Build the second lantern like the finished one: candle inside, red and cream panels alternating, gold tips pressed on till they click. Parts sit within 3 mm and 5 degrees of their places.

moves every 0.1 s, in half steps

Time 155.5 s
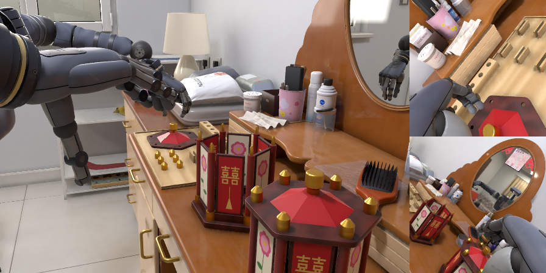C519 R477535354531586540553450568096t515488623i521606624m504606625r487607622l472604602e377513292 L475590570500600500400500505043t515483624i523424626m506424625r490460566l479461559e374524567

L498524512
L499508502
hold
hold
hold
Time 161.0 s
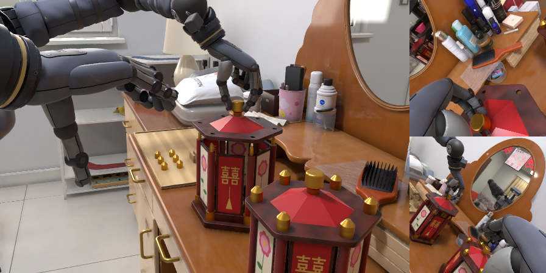C519 R477535353531586540553450568096t515488623i521606624m504606625r487607622l472604602e377513292 L518552454500600500400500507018t515470624i524437625m506438625r490458556l478458551e453496525

hold
hold
hold
hold
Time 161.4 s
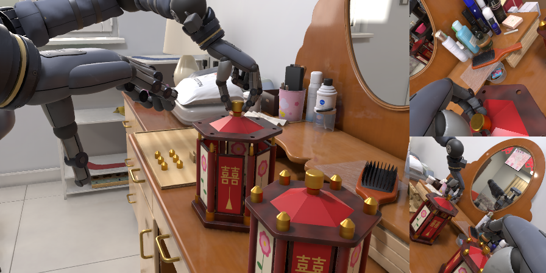C519 R477535353531586540553450568096t515488623i521606624m504606625r487607622l472604602e377513292 L518552453500600500400500507018t515470624i524437625m506438625r490458556l478458551e453496525

L499498504
hold
hold
hold
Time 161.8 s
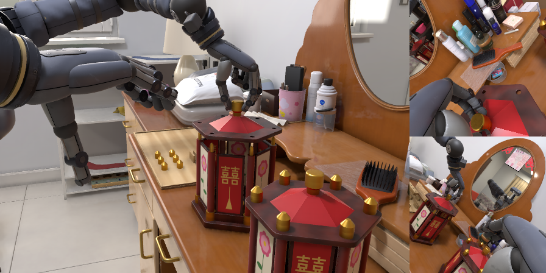C519 R477535353531586540553450568096t515488623i521606624m504606625r487607622l472604602e377513292 L518552454500600500400500507018t515470624i524437625m506438625r490458556l478458551e452496526

L500500500
L498504499503500499500
L498508499503500497500
L498510499
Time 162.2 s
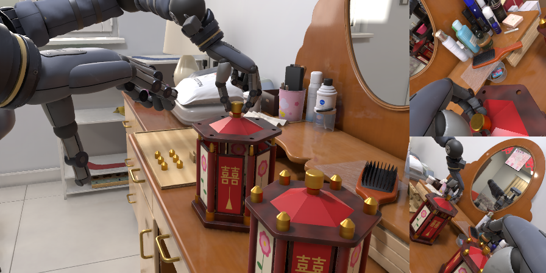C519 R477535353531586540553450568096t515488623i521606624m504606625r487607622l472604602e377513292 L518552454501600501400501507018t515470624i524437625m506438625r490458556l478458551e453496525

L497510501
L499510502
L500510500
L500510500
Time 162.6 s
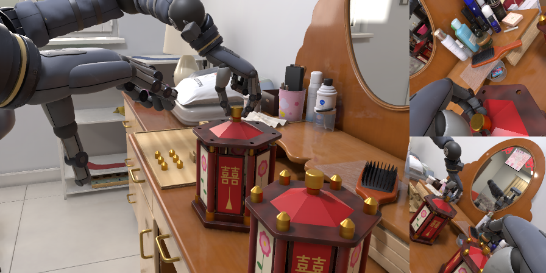C519 R477535353531586540553450568096t515488623i521606624m504606625r487607622l472604602e377513292 L518555454502600501400502507018t515470624i524437625m506438625r490458556l478458551e453498526

L498510499
L498510499
L499510502
L499510502
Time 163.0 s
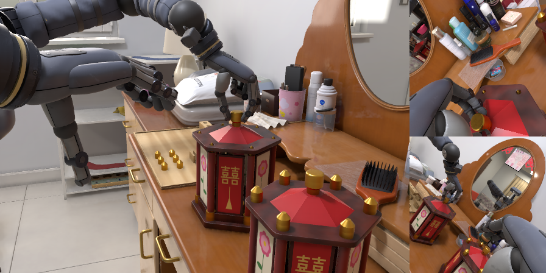C519 R477535353531586540553450568096t515488623i521606624m504606625r487607622l472604602e377513292 L518558454502600501400501507018t515470624i524437625m506438625r490458556l478458551e453499526

L500510500
L500506500
L500502500
hold
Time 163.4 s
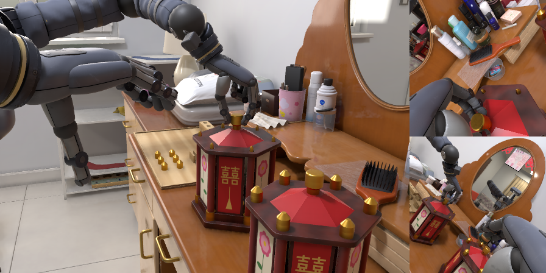C519 R477535353531586540553450568096t515488623i521606624m504606625r487607622l472604602e377513292 L518559454502600501400502507018t515470624i524437625m506438625r490458556l478458551e454500526

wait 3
Lt501489497i499507498m500505498r500499500
L500498500t500497500i500502500m500501500r500499500
Lt500501500i500499500m500499500r500501500
L500492500t500502500i500498500m500497500r500501500
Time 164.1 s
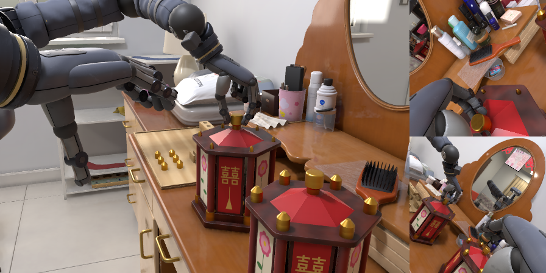C519 R477535353531586540553450568096t515488623i521606624m504606625r487607622l472604602e377513292 L518559454502600501400501507021t515472625i524436626m506436626r490458556l478458551e454500526

L498472499t500503500i500496500m500496500e494478500
L497454503t500505500i500494500m500494500r500500501l500500501
L482454521500504500500t500508500i500491500m500491500r500500503l501502503
L465468543500508500500r500501504l501503504
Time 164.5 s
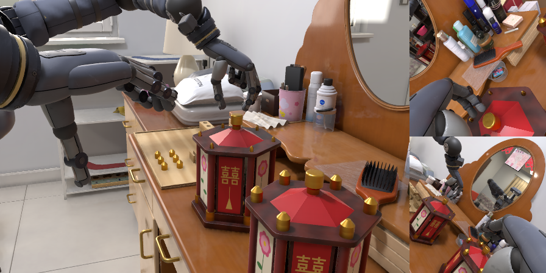C519 R477535353531586540553450568096t515488623i521606624m504606625r487607622l472604602e377513292 L517552455502600501400502508032t515477625i524430626m506430625r490458557l478459552e451495528

L451500563500510500500r500501507l500501504
L443532575499512502500m501499500r500501505l500500503
L437550579499514502500r500500504l500500503
L438552577499514502500r500500502e427532578
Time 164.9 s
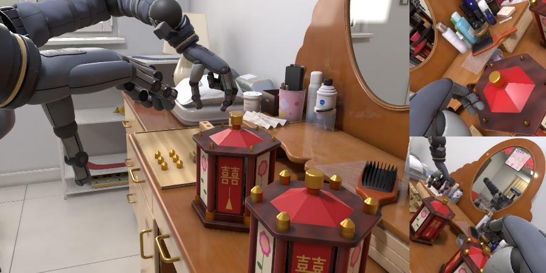C519 R477535353531586540553450568096t515488623i521606624m504606625r487607622l472604602e377513292 L503557472502600501402501518040t515481625i524426626m506426625r490460564l478460557e439500544

L436552577499514502500r500500502e422532569
L438552576500514500500l501500501e414536567
L438554576499514502500
L438556576499514502500l501500501
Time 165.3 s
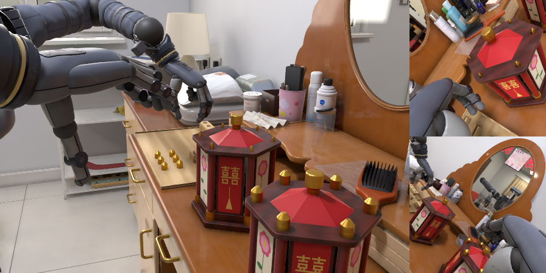C519 R477535353531586540553450568096t515488623i521606624m504606625r487607622l472604602e377513292 L492567487501600500404501527040t515481625i524426626m507426625r490460566l479460559e421508559

L441562574499514502500
L445566569500514500500
L449572564502512501500
L454580558501512503500
